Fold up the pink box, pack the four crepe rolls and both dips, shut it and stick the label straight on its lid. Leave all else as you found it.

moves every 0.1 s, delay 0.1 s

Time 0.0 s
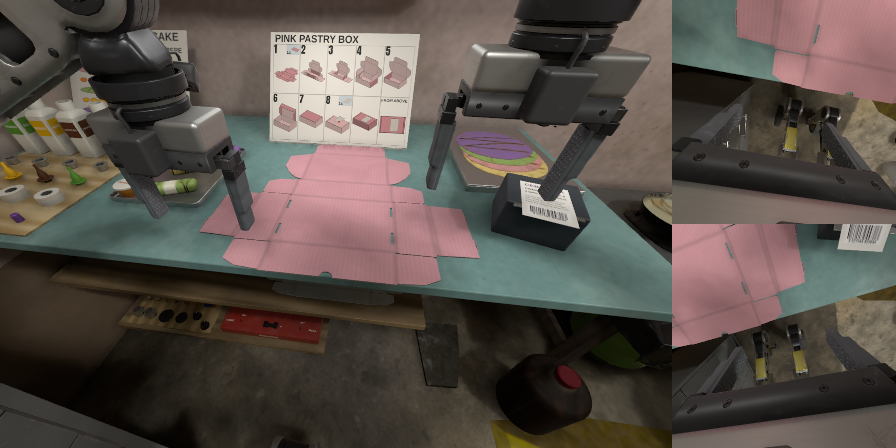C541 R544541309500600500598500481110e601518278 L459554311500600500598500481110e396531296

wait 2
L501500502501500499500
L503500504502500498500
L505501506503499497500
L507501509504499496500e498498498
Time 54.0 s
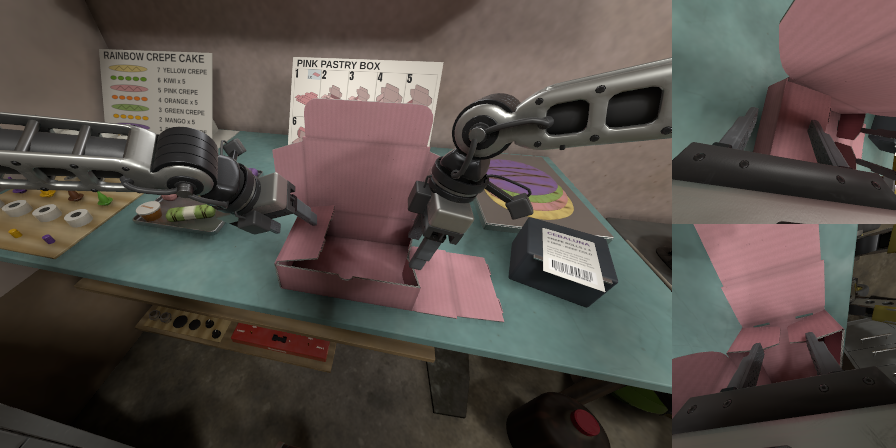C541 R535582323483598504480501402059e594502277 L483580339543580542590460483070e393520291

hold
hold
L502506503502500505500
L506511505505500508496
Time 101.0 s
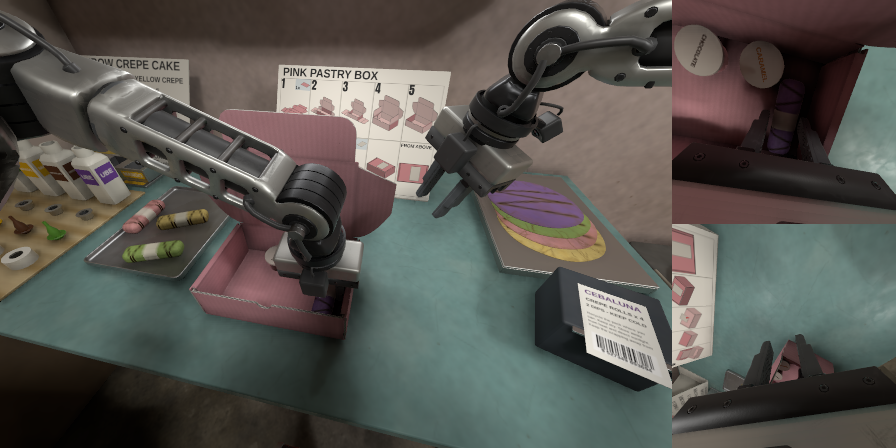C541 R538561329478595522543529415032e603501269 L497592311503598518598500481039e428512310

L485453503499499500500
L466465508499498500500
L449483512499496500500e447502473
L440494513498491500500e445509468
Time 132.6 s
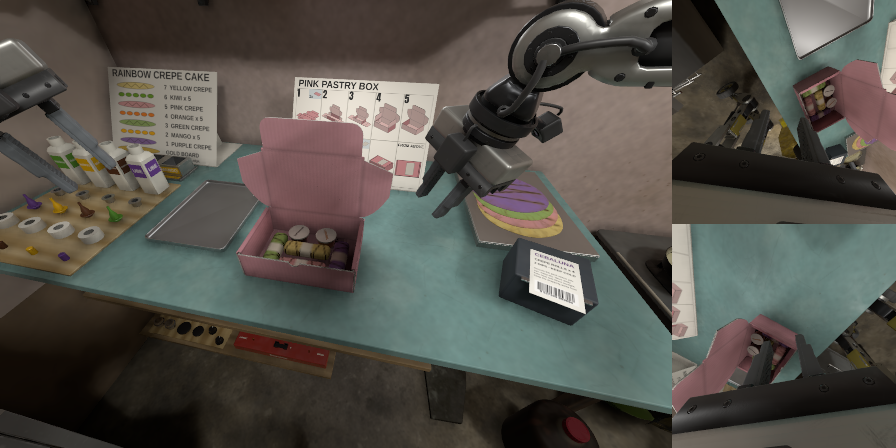C541 R538561329479595522543529415032e603501269 L424543320529595512572470563039e375528262

R500501502499502501500 B500500500
R500500500493511504500
R500499499487522509500
R500500502482531512500
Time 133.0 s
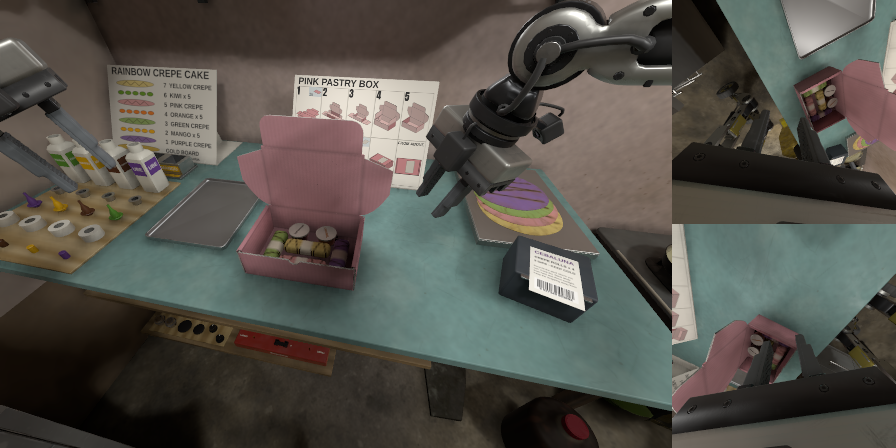C541 R538561329477596518532525408032e602502270 L424543320529595512572470563039e375528262

R501501502478537515505
R500500501476541516500e503506501
R501500501475544517500
R500499502474545518500
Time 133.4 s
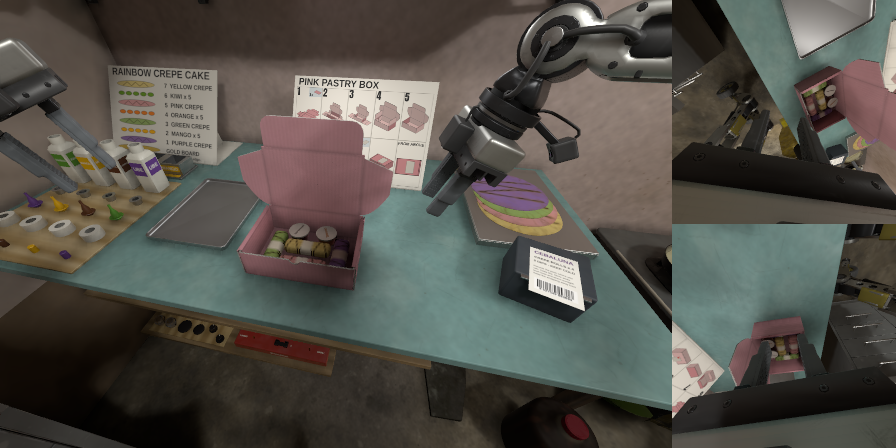C541 R538561330463593505480497402037e603504270 L424544320529595512572470563039e375528261

R501500502474545518500
R501500502475543517500e512505490
R500499502476541516500
R500499502479536514500
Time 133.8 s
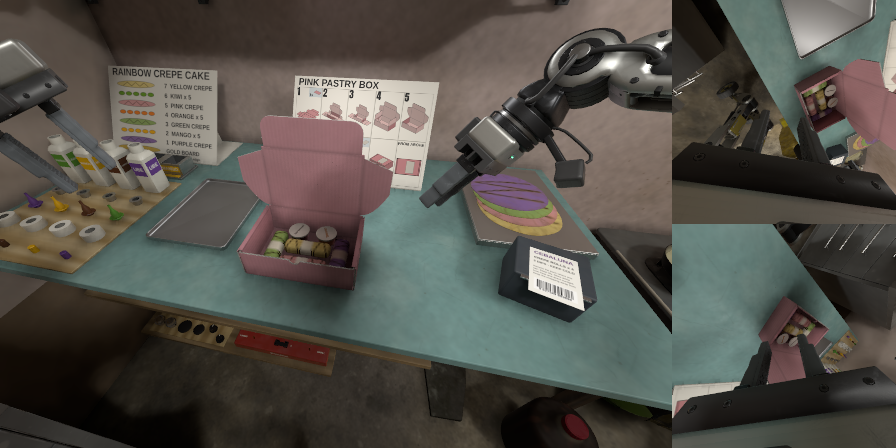C541 R538561330441581503432453444037e608507267 L424544320529595512572470563039e375528261

R501499503481531512505
R499495509480524511500
R497491517477519512503
R494487525471517515500
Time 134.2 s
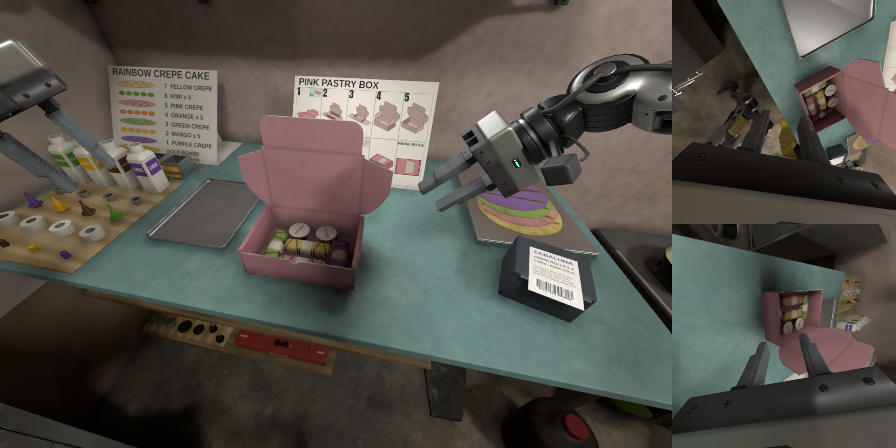C541 R538559334428569510431428504042e610510267 L424543320529595512572470563039e375528261

R493484530466518518500
R491483532461521520500e475515529
R489483532457522522500e474518527
R486484531456523523500e478521522
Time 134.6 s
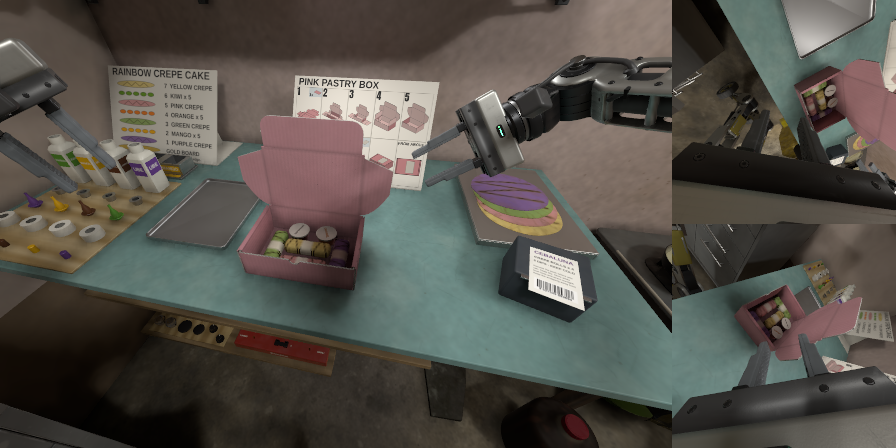C541 R535552347413549501462431562040e599516279 L424544320529595512572470563039e375528261

R483487529457523523500e484520515
R481491523459521522500e492516507
R481494518464519519500
R483497512473515514500
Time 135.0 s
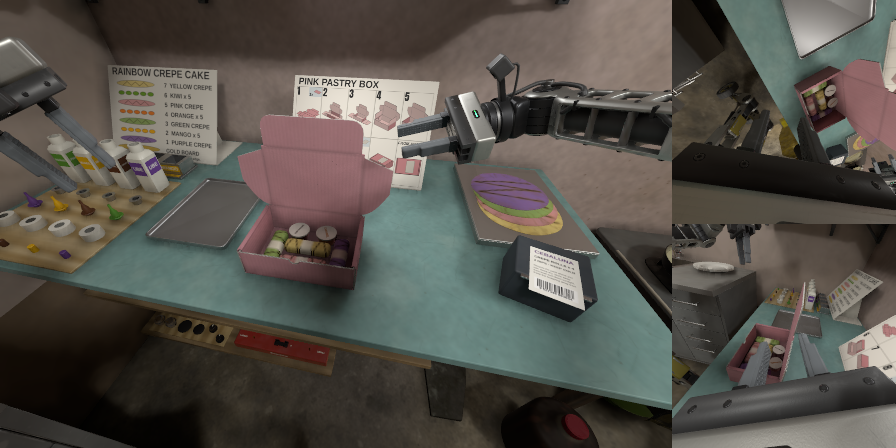C541 R527547358402519510506479598040e595523283 L424543320529595512572470563039e375528261

R485499508482510509500
R491500504491505505500
R496500502
R500500501500500500500
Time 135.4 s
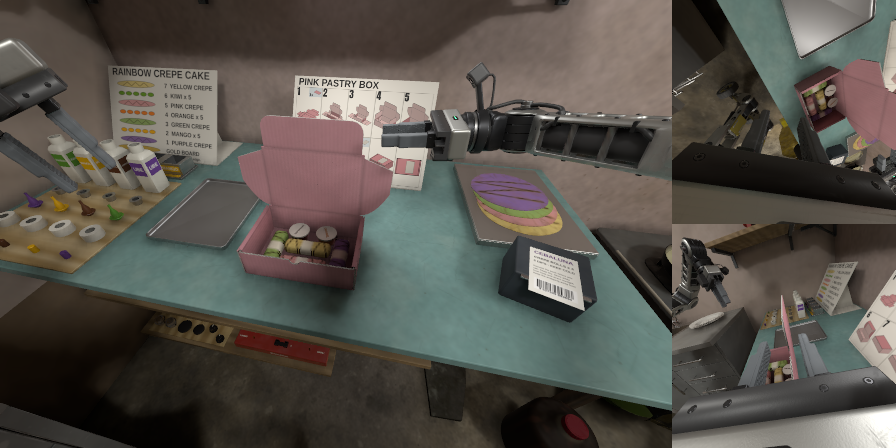C541 R522547361402510519519504598040e595525283 L424544320529595512572470563039e375528261

hold
R500500499
hold
R499500500
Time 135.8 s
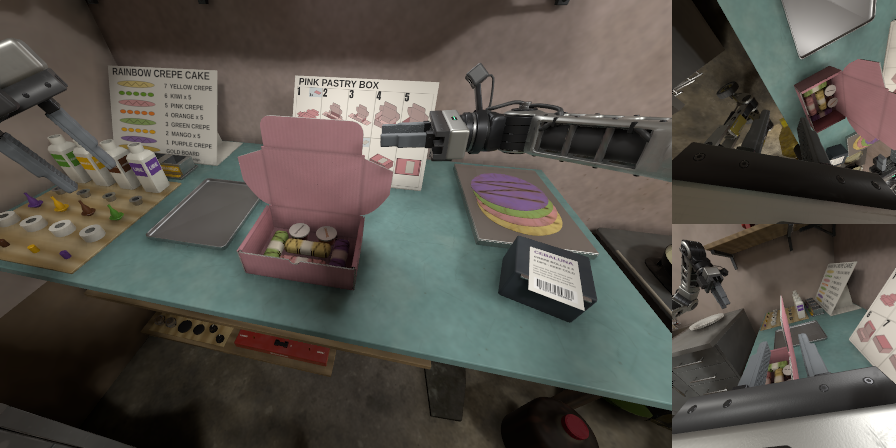C541 R522547361402511519519504598040e595525284 L424544320529595512572470563039e375528261

R493500502
R486501503500500500503
R480502504
R478502504499500500492
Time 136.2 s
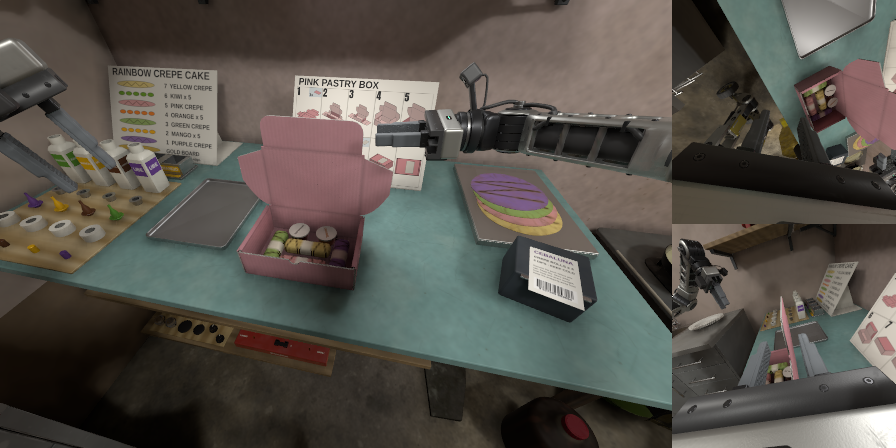C541 R518547362402511519519504598043e592525285 L424544320529595512572470563039e375528261

R480502503
R485501503500500501496
R492501502
R497501500500500500468
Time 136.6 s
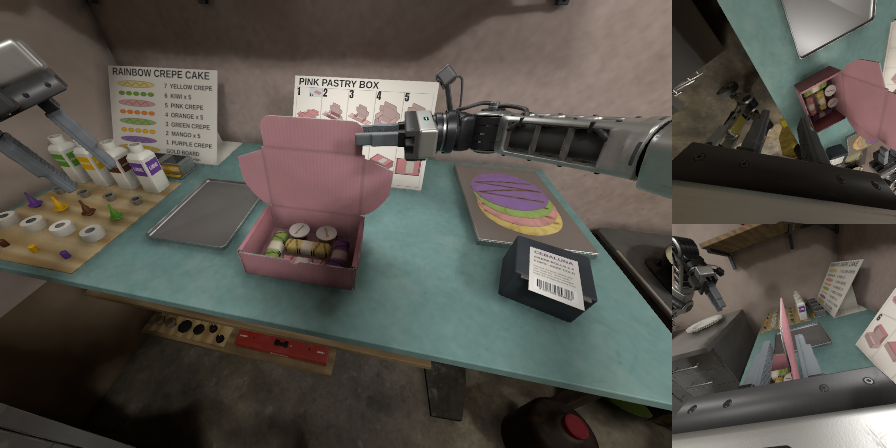C541 R510548364402510518519505598031e588526287 L424544320529595512572470563039e375528261

hold
hold
hold
R500500499502500499500
R499500491512500497500
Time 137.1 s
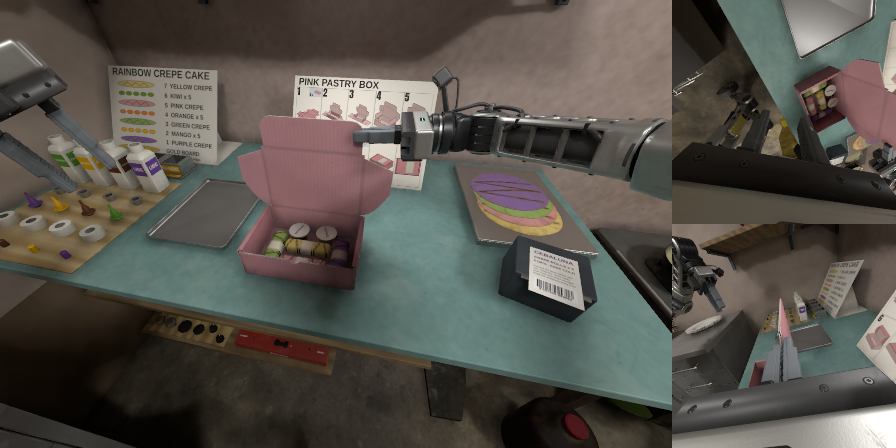C541 R509548364402510518519505598002e588526288 L424544320529595512572470563039e375528261

R497501481524500495500
R496503474530500494500e526499485
R495505472532500494500e526503483
R495508472534500493500e524515485
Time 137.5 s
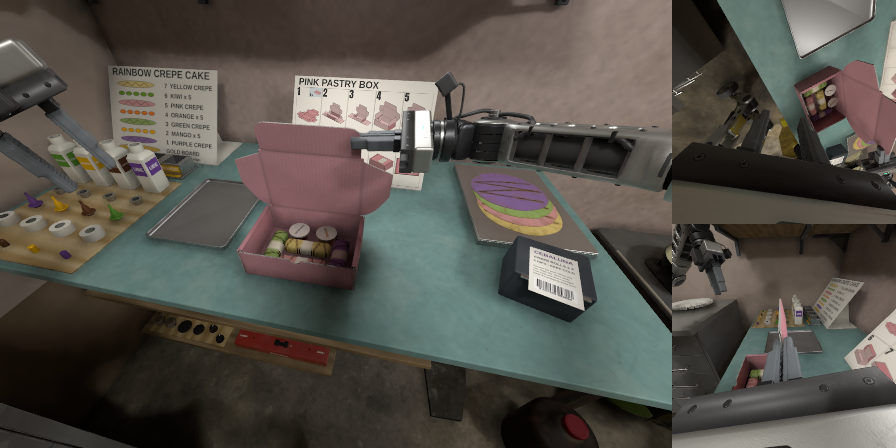C541 R508548357403510522519474595002e596526283 L424543320529595512572470563039e375528261

R495511473537500492500e522522485
R495513475539500492500
R496515477539499492500
R496517479538499493500
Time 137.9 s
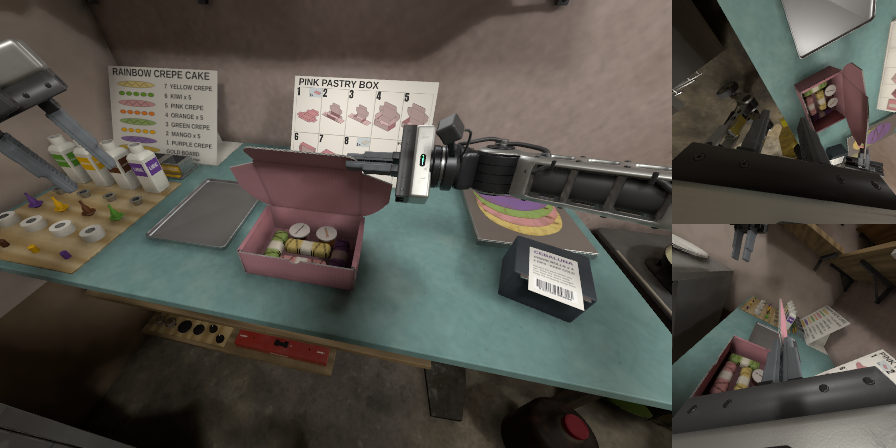C541 R505553343404507528513422562002e607538275 L424544320529595512572470563039e375528261

R496519481538499493500
R497520484539499493500
R497521487539499492500
R498521489538500492500
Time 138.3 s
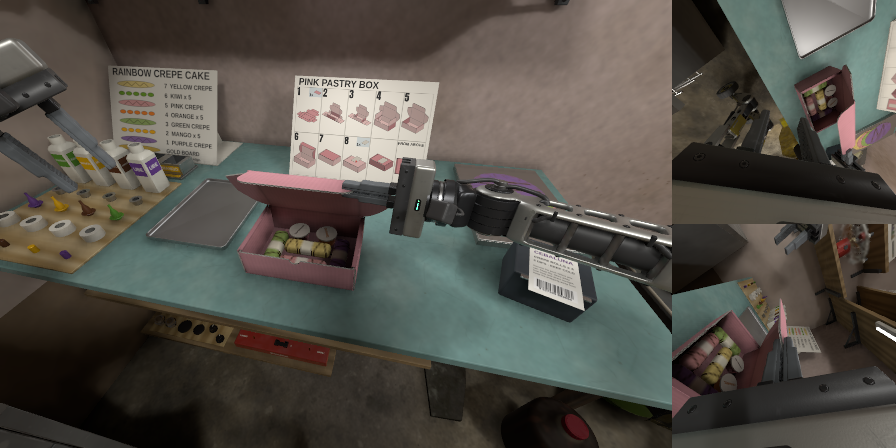C541 R504560336404501529503401516002e609550270 L424543320529595512572470563039e375528261

R498522491538500493500
R498522493538500493500
R499521496538500492500
R499520498537500492500
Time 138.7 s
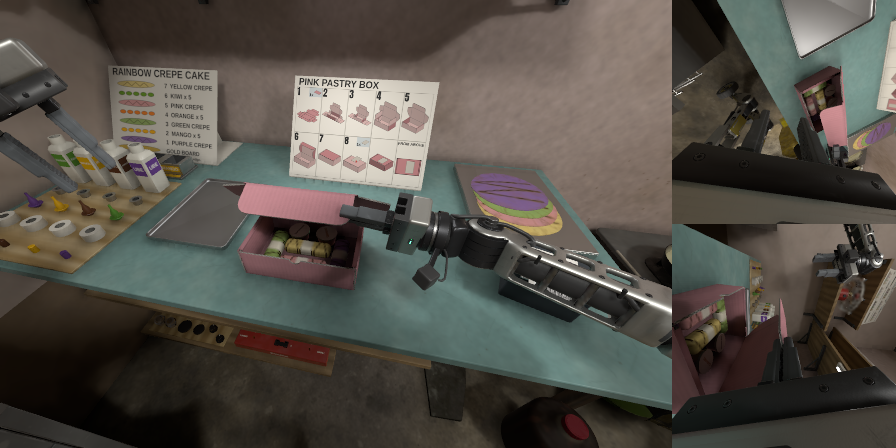C541 R503569332404495528492409458002e606566265 L424543320529595512572470563039e375528261

R499520499536500493500e487523493
R500518501533500494500
R500515503528500494500
R500510503521501496500
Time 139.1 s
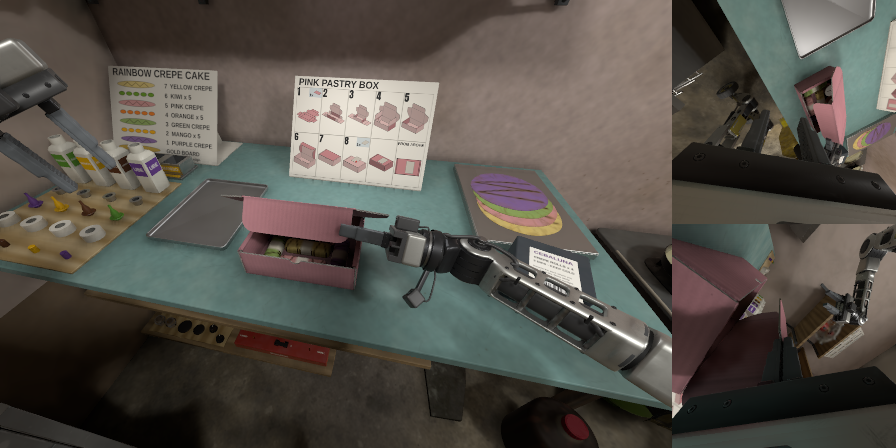C541 R503577331403491524484450415002e600578261 L424544320529595512572470563039e375528261

R500505502513501498500
hold
R500499500497501501500
R499494500485500503500
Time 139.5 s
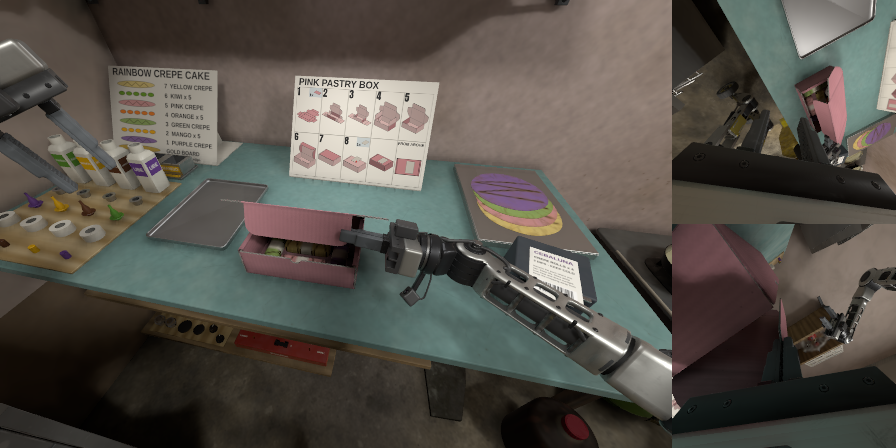C541 R503579331403490522483465408002e598579261 L424544320529595512572470563039e375528261

R500488501474500505500
R500483502467500506500
R501480503463500507500
R501478505461500508500
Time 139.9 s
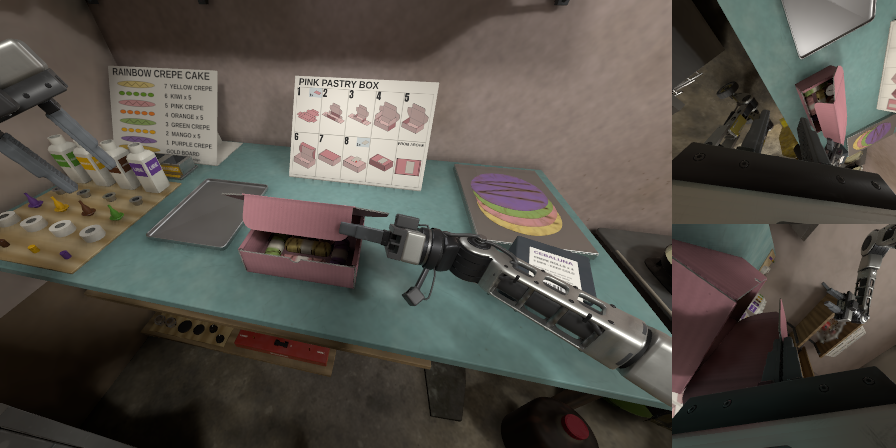C541 R503574332404492526486434427002e602574262 L424544320529595512572470563039e375528261

R502477507460500508500
R502477509460499508500
R502478511462499507500
R502481512466499507500e503463514
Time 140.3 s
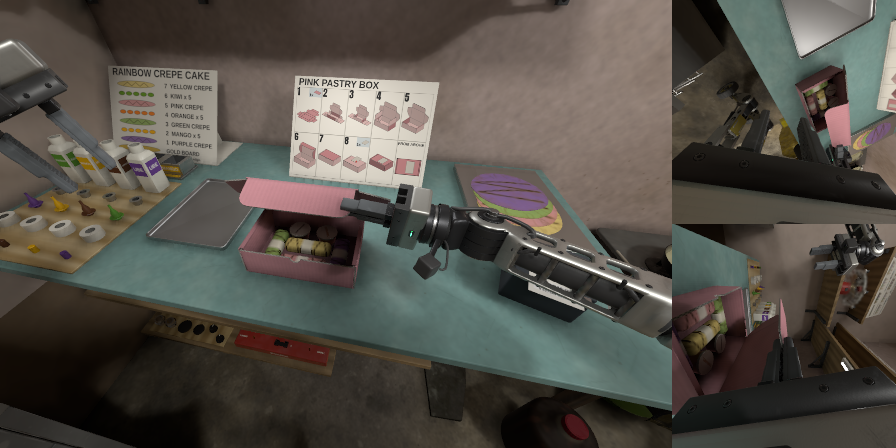C541 R504565335405497530496402478002e607560267 L424544320529595512572470563039e375528261

R502484511470499506500e501469511
R502490507481500503500e500482506
R501496502493500501540e500493502
R501499499499499501540e500499500 L501501503500498499500
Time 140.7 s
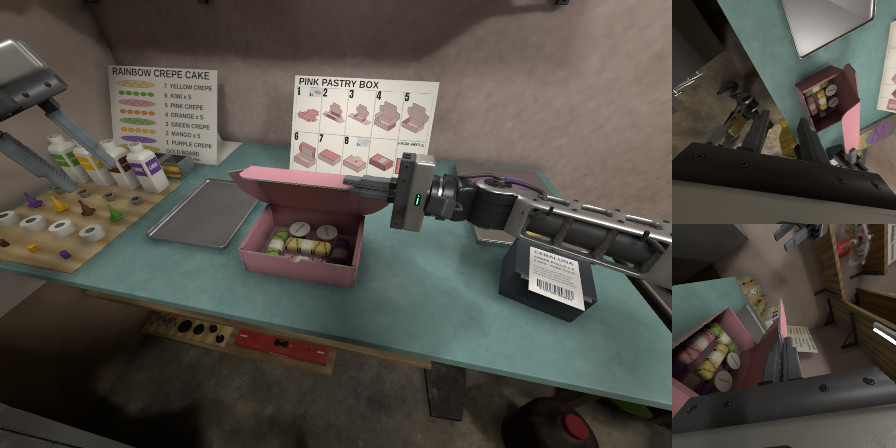C541 R505558339405503530504403522003e608547272 L424543320529595512572470563039e375528261

R504500499500499500529 L502504510499496497500
R513500496500500500500 L505509523497492493500
R521500493 L508513537496488490503
R525500493503499498500 L511517548495484488500
